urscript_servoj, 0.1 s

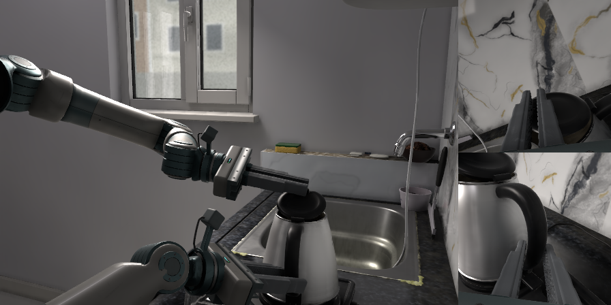R joints 41 20 -57 95 -160 34 -147, 738 75 109, 70 64 -32, 64 -76 -13, 25. L joints 59 45 -76 120 -12 -72 -117, 744 204 246, 99 -1 -17, -7 -94 -34, 8. Torso joints 783. Camera 778 -621 463, -21 96 -18, 98 21 0
servoj([0.7087, 0.3435, -0.9906, 1.6664, -2.7897, 0.5848, -2.5731]) # right
rq_move(204) # right
servoj([1.0290, 0.7793, -1.3310, 2.0970, -0.2131, -1.2611, -2.0393]) # left
rq_move(239) # left
set_torso([0.783])

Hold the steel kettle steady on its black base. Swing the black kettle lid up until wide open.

servoj([0.7074, 0.3412, -0.9905, 1.6580, -2.7904, 0.5699, -2.5751]) # right
rq_move(225) # right
servoj([1.0891, 0.7466, -1.3979, 2.1003, -0.2316, -1.3432, -2.2082]) # left
rq_move(254) # left
